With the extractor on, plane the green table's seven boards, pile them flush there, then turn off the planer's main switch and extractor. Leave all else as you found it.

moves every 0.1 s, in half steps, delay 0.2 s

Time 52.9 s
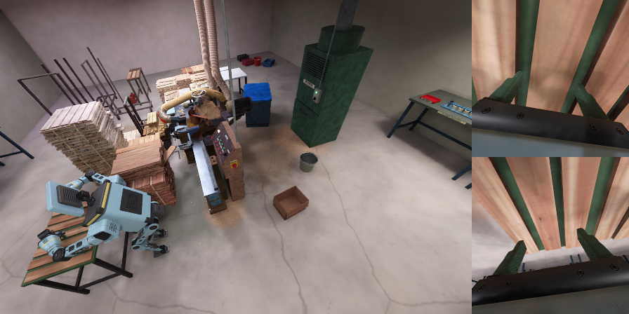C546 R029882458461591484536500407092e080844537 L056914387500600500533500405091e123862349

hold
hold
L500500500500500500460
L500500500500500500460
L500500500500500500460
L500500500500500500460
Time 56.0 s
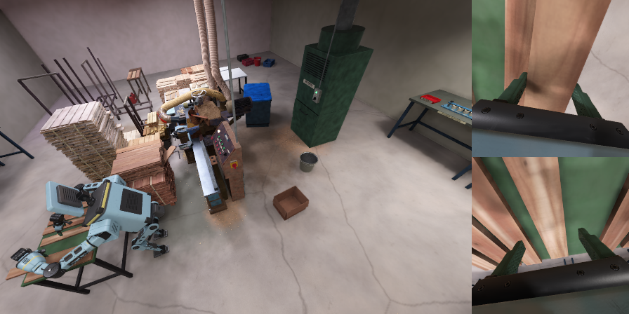C546 R047895411464592486536500407096e073849496 L073883340500600500536500407075e146844317

R512544505513500466500 L548492493501466498500
R510546506514498465500 L552492494501464498500
R510546506513498466500 L552492494500464500500
R509544505511500475500 L552492494500464500500
R506544502506500484500 L553492493501464498500
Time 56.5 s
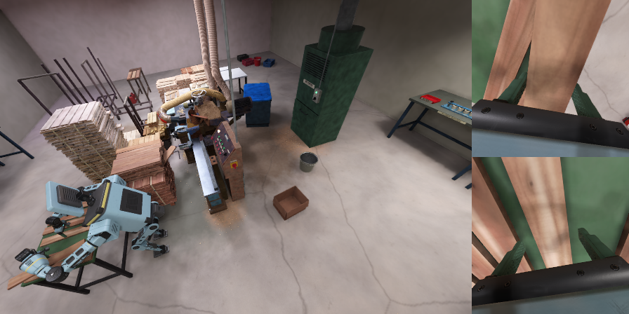C546 R050906413492600497537500407096e074854489 L086881338499600500563500422075e156844310

R503542500504500493500 L552490494500464497500
R502538501e502510494 L552490494498464499500
R500524500e502504501 L552490494500464500500
R499506502499500502460 L552492494501464498500
R500502500500500500460 L552492494501464498500
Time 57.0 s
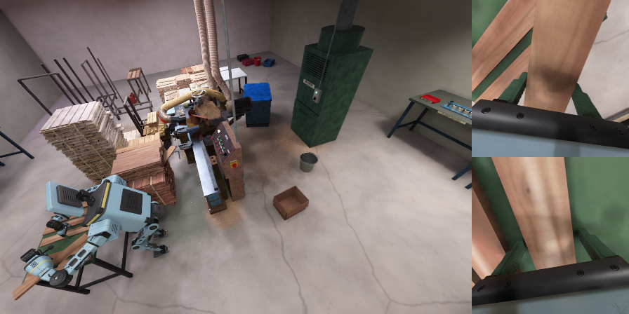C546 R051916413500600500537500407096e075858486 L100879337500600500586500449075e168844305

R500502500500500500460 L552492494500464500500
R499502502500500500460 L552490494500464500500
R499502502500500500490 L552490494500464500500
R499502502500500500490 L552492494501464498500
R499502502500500500490 L551492493501464498500
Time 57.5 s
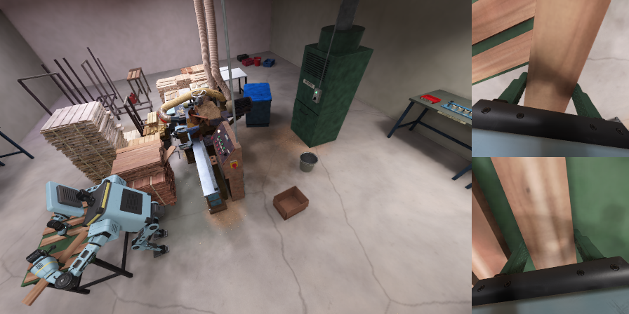C546 R051916413500600500537500407076e075858486 L114877335500600500598500482075e180844301

L549492495500464500500
R499496502 L551492496498464499500
R499472502 L551492496500464497500
R499442502500498500500 L549490495500466500500
R504416508500492500500 L542492494500472500500
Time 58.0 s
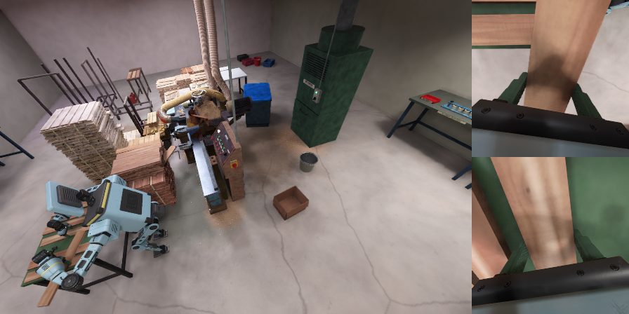C546 R050915413500600500537500407076e075858486 L128876334500600500599500517075e193843300

R509408518500482500500 L532494496500480500500
R511426527500472500500 L517496499500488500500
R513454534500466500500e493474539
R515474539500464500500e494482542
R515478539500464500500 Le498494499
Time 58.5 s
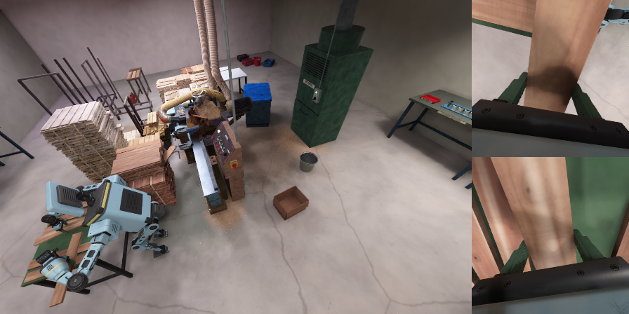C546 R053896419500600500555500416076e073849492 L135875333500600500594500533075e201842300

R515480539500466500500
R513476537500466500500
R513478537501464498500
R513478537500464500500
R515478539500466500500
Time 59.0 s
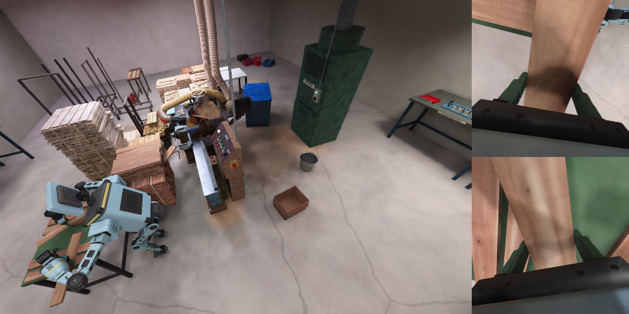C546 R056891429500600500580500440076e072846503 L135875333500600500594500533075e201842300

R515478539500466500500
R516478537501464498500
R513478537501464498500
R513478537500464500500
R515478539500464500500e506486536
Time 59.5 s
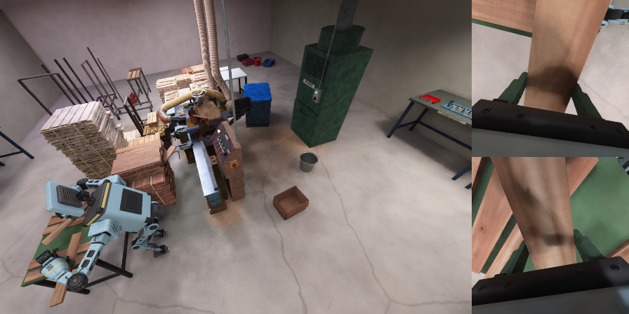C546 R060885439500600500596500470076e073845513 L135875333500600500594500533075e201842300

R515478539500466500500e507486538
R513476537500466500500e507488532
R513478537500464500500e509490536
R516478537500464500500e510480535
R514476536500466500500e511474536
